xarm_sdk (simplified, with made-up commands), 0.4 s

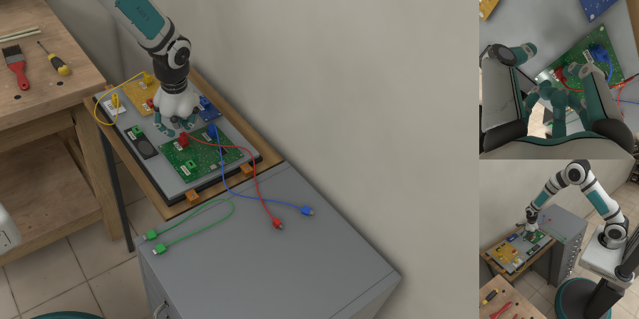R 604 53 81, 8 2 -100, -20 -98 -3, 55, tips 0 -66 147, 22 -7 147, -9 -15 110, 14 -18 86, -21 -7 146. Base. Camera 124 -575 853, 50 44 -74, 71 -70 6
arm.set_servo_cartesian([603.8, 53.0, 81.4, -178.0, -4.5, -11.5])
arm.set_gripper_position(295)
arm.move_thumb(0.0, -65.7, 146.8)
arm.move_index(21.6, -6.9, 146.8)
arm.move_middle(-9.4, -15.2, 110.0)
arm.move_ring(13.6, -18.4, 86.3)
arm.move_little(-21.3, -6.8, 146.5)
base.move(0.0, 0.0, 0.0)

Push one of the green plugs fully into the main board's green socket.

arm.set_servo_cartesian([587.1, 34.1, 152.2, -174.3, -1.2, -3.5])
arm.set_gripper_position(306)
arm.move_index(21.7, -7.1, 146.8)
arm.move_middle(-13.2, -17.3, 97.6)
arm.move_ring(12.7, -17.2, 93.0)
arm.move_little(-21.1, -6.8, 146.5)
base.move(-0.1, -0.1, 0.0)
